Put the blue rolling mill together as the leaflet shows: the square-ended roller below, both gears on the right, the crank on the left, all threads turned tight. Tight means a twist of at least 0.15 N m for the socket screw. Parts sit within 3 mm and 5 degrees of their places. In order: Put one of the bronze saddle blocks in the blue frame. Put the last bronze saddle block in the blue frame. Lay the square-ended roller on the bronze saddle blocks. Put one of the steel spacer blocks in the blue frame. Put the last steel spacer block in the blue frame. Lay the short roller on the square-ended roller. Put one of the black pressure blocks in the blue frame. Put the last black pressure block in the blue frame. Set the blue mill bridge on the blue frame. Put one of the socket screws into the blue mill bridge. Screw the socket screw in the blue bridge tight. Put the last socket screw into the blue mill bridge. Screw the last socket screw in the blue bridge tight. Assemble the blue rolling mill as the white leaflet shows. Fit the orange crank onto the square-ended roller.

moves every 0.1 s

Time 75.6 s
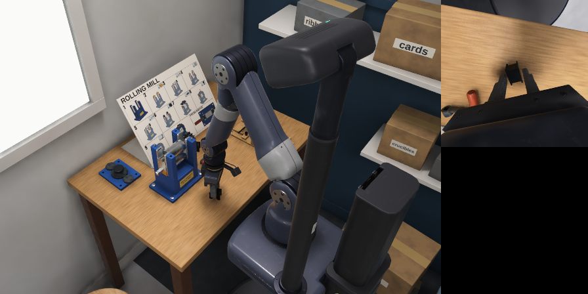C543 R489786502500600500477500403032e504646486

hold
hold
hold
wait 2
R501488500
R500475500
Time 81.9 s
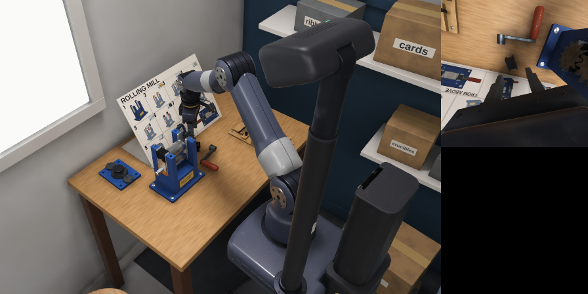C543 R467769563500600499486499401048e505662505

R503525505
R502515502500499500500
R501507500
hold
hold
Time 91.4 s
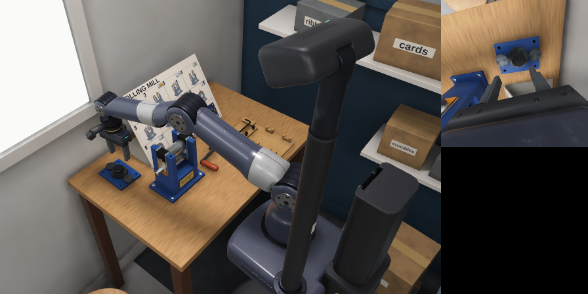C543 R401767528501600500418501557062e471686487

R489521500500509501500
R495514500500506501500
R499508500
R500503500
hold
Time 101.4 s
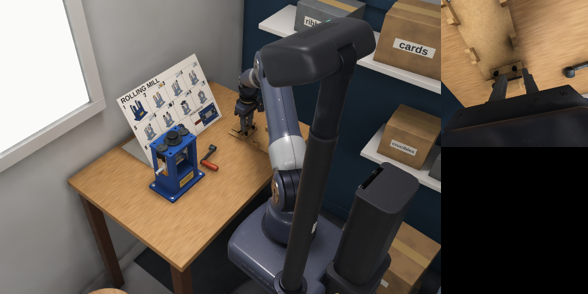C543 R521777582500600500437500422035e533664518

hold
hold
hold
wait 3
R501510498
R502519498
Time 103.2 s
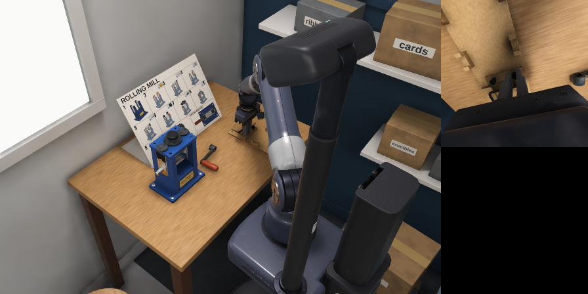C543 R521785581500600500437500422011e533669520

hold
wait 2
R500488499
R499475498500499500500
R495467491500493500500
R491466483500487500500
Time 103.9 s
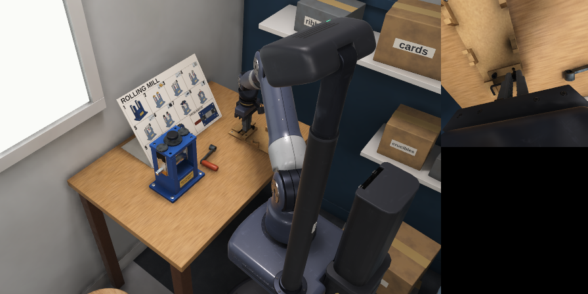C543 R520776580500600500441500419011e533663517

R488471478500483500500
R487478476500481500500
R486482476500481500500
R487482476500481500500
R487482476499481500500
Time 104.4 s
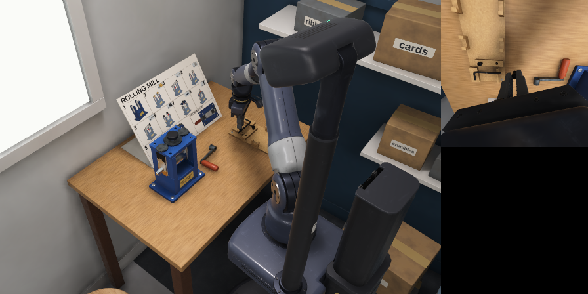C543 R513764567500600501472501404011e530650505

R487482476499481500500
R487482476500481501500
R487482476500481501500
R487482476499481500500
R487482477499481500500
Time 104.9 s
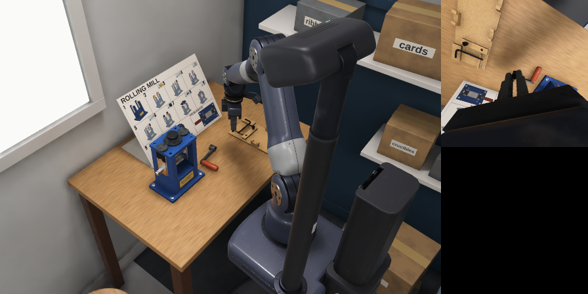C543 R506754554500600500508500400011e528641494

R487482476500481500500
R487482476500481500500
R487482477500481500500
R487482477500481500500
R487482476500481500500
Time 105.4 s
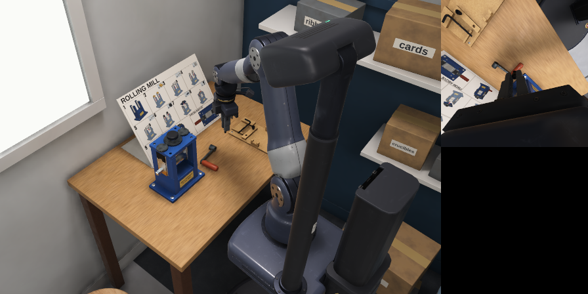C543 R498745542500600500544500410011e527634482

R487482477499481501500
R487482476499481501500
R487482476500481500500
R487483476500481500500
R487483477499481500500
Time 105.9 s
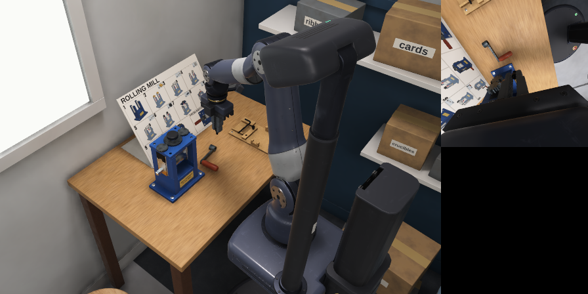C543 R491735529500600500573500431011e529629470

R487483477499481500500
R487482476500481500500
R487482476500481501500
R487482477500481501500
R486484478500481500500
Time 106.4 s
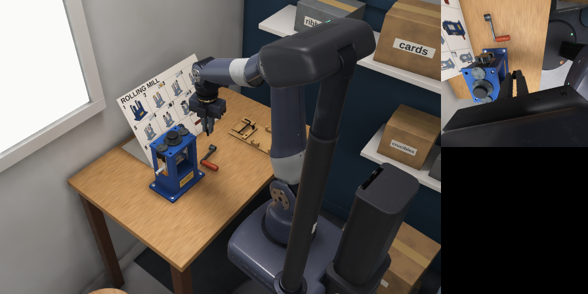C543 R483725516499600500593501462011e531625460

R485486480499481500500
R484488482499481500500
R482491484500481501500
R480496486500481501500
R478499489500481500500
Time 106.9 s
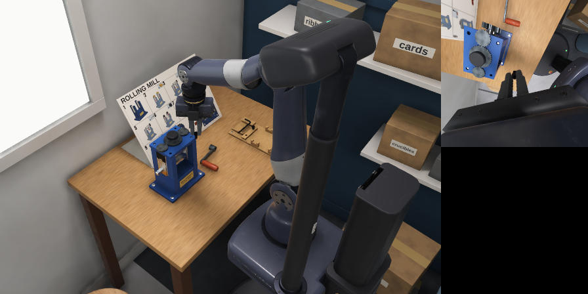C543 R474720506499600500600501498011e531625456

R476503493500481500500
R475506496500481501500
R473510498499481501500
R473512499500482500500
R476515500500484500500
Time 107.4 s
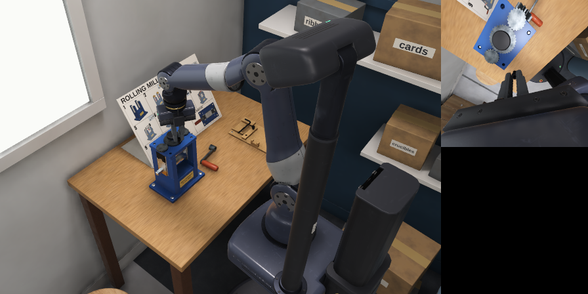C543 R459724504500600500594500533011e521628460

R480517500500487501500
R488516500500492501500
R495512500500496501500
R500506499
hold
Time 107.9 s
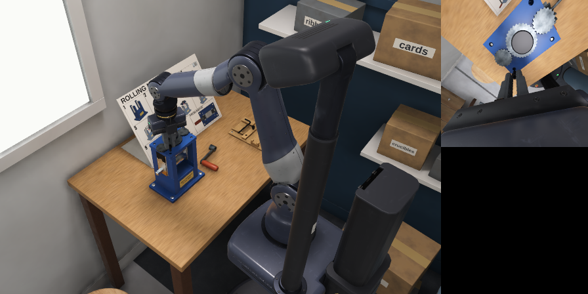C543 R453732504499600499589501546011e515631464

hold
hold
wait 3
R500504501501500499500
R499508502
R499509502
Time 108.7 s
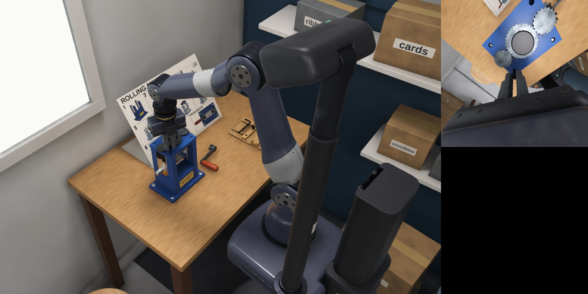C543 R453733504500600500589500546011e513632464

R501508501
R501508500
R501508499
R501505499
R501501500
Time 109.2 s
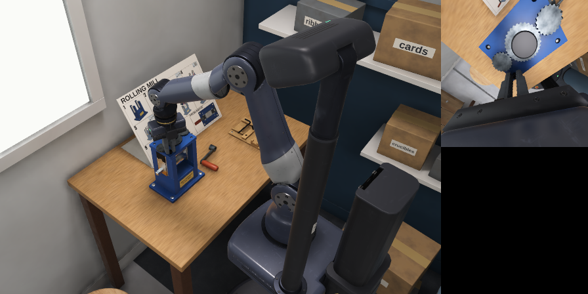C543 R453737504500600500589500546011e512632465

hold
hold
R501501500500523500500
R501501500500547500500
R501501500500555500500
R501501500500556500500
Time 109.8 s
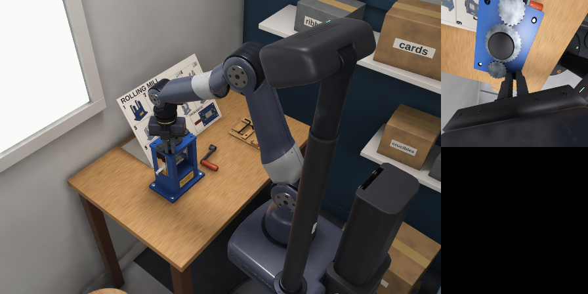C543 R453737504500600500599500483011e512633465

R501501500501556500500
R501501500501556500500
R500501500500556501500
R500501500500556501500
R500501500501556500500
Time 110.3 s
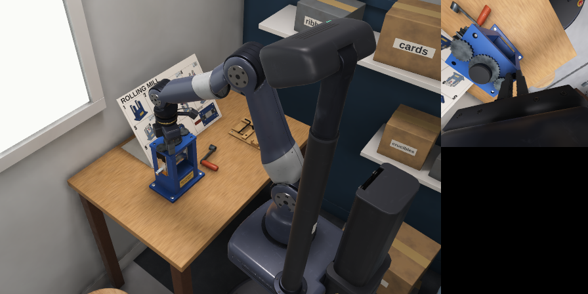C543 R453737504500600500534500406011e512632465

R500501500501556500500
R500501500501556501500
R500500500500556501500
R499500500500556501500
R499500501501556501500
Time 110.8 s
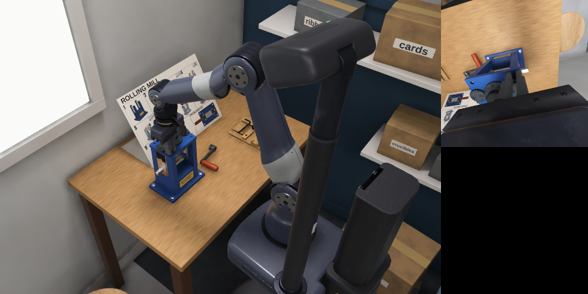C543 R453737503500600500436500423011e512632465

R499500501501555501500
R499500501501556501500
R499500501501556500500
R500500501501555500500
R500500502501556501500
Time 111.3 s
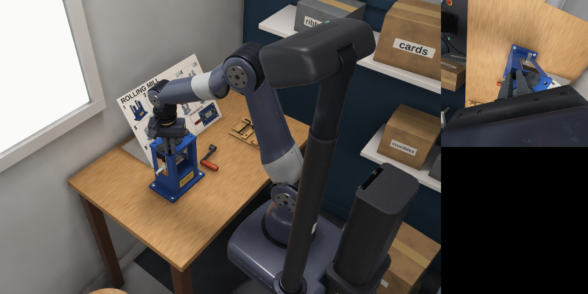C543 R453737503501600500401501517011e512632465

R500500502501557501500
R500500502501556501500
R500500502501555500500
R501500502501555500500
R501500502501556501500
